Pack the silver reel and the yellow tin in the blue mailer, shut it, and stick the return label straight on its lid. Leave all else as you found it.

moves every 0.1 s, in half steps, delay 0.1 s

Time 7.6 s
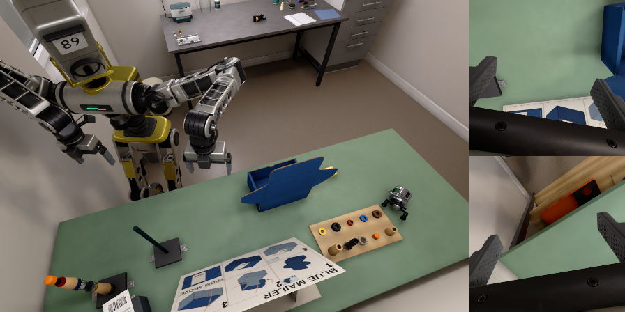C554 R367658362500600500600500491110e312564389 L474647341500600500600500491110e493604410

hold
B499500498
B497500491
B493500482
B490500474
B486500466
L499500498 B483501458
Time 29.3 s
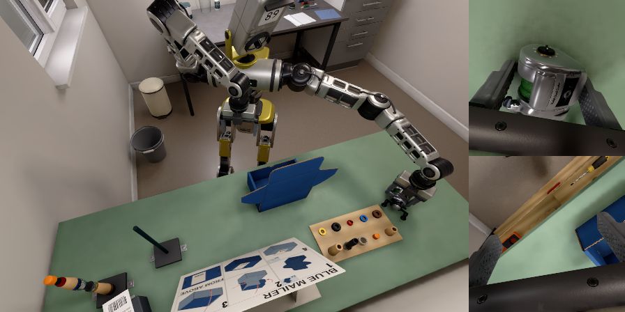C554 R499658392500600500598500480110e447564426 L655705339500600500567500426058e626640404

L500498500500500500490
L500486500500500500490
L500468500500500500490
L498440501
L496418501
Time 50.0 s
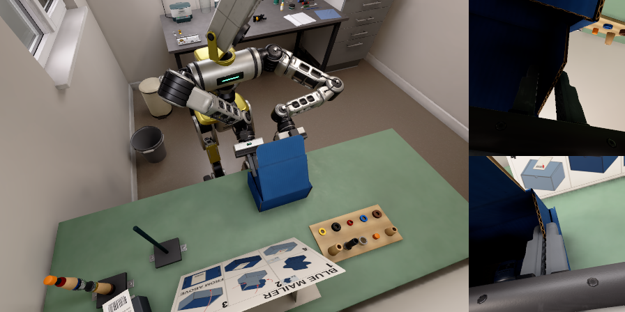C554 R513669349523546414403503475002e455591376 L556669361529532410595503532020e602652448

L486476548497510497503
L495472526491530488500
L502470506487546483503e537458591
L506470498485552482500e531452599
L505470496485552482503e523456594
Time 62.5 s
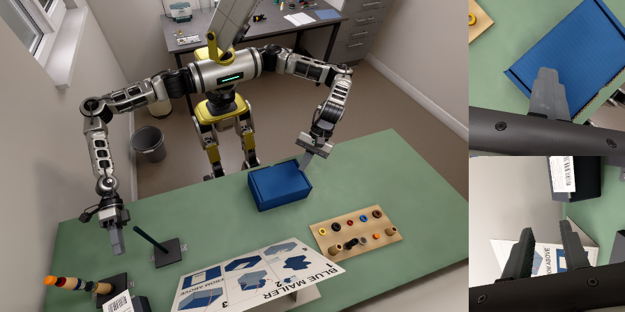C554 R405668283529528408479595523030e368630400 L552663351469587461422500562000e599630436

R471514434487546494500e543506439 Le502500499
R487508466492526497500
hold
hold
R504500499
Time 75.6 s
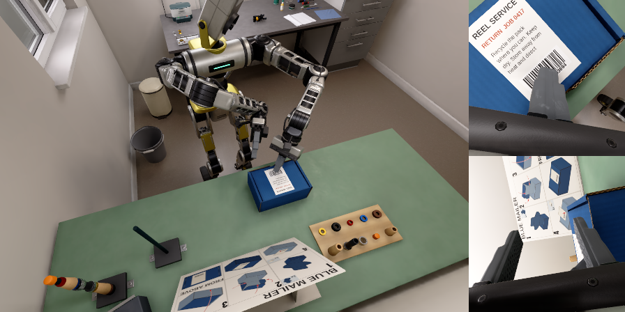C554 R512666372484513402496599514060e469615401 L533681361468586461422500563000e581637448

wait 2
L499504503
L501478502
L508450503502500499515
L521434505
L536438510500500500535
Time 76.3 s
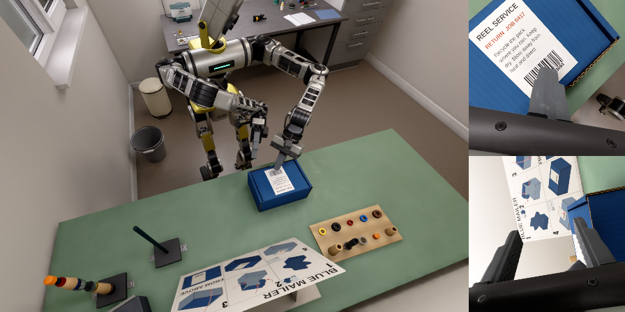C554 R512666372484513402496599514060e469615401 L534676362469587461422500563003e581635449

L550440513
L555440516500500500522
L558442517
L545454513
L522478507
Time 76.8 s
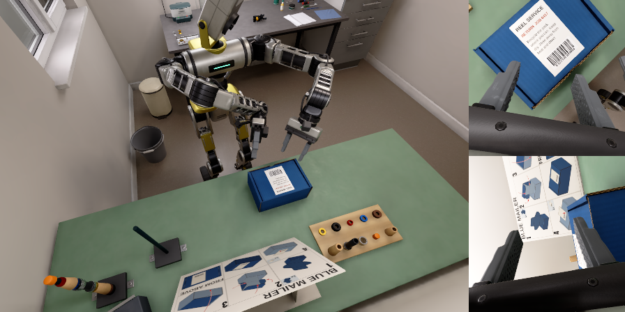C554 R512666372484513402496599514060e469615401 L547660365469586460422501563060e586628454

L504494500
L500500500
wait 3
L499502498
R501500502
hold
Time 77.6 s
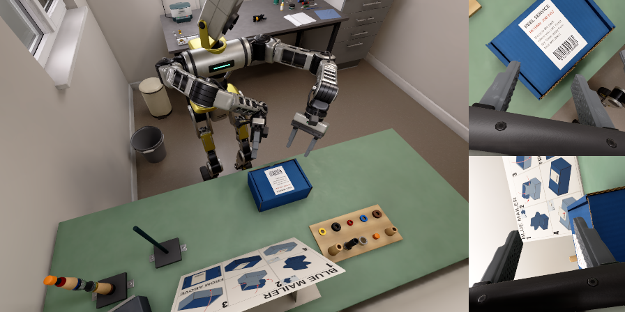C554 R512666372484513402496599514060e469615401 L550657366469586461422501563060e587627455

hold
hold
hold
hold
hold
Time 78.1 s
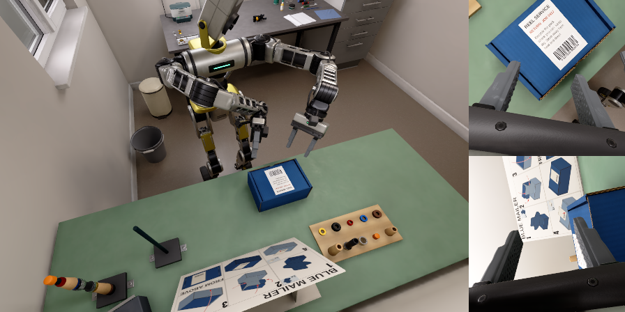C554 R512666372484513402496599514060e469615401 L550657366469586461422501563060e587627455

hold
hold
hold
hold
hold
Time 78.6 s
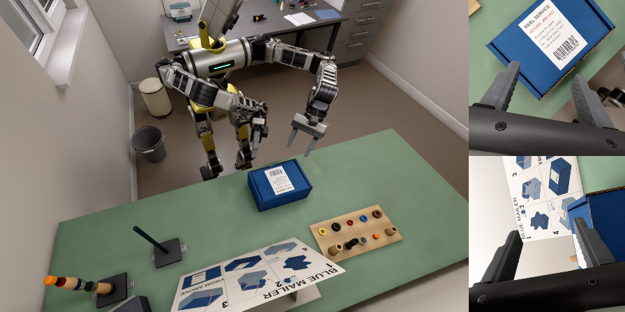C554 R512666372484513402496599514060e469615401 L550657366469586461422501563060e587627455

done
